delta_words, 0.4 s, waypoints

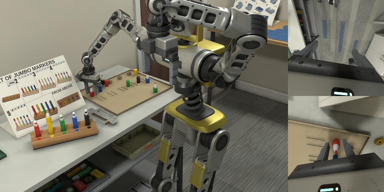R -339 905 1765, 0 100 0, -93 0 38, 43. L 28 419 917, 0 100 0, 61 0 -79, 110. Base. Camera 935, -2 47 88, 100 4 0

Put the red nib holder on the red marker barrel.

R right 0 close 43 L right 0 B500500500
